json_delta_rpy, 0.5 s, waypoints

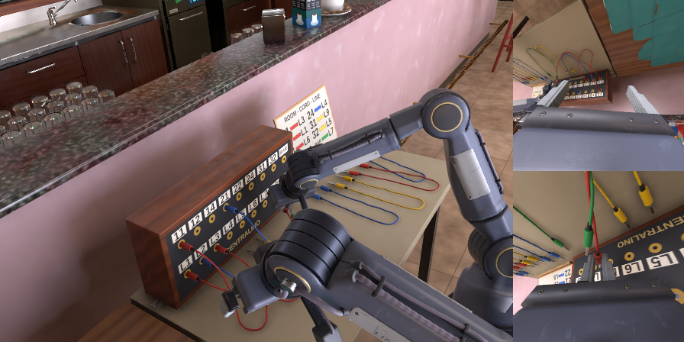R 577 -125 104, 48 -30 -82, 53 85 0, 12. L 312 331 326, 53 -28 -80, 47 88 0, 110. Base. Camera 3 719 832, 53 -68 -51, -81 -57 -8

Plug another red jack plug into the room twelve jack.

{"right": {"position": {"x": -3.2, "y": 127.3, "z": 102.5}, "rotation": {"roll": 0.1, "pitch": 0.0, "yaw": 18.9}, "grip": 0.00}, "left": {"position": {"x": 0.1, "y": 0.0, "z": 0.0}}}
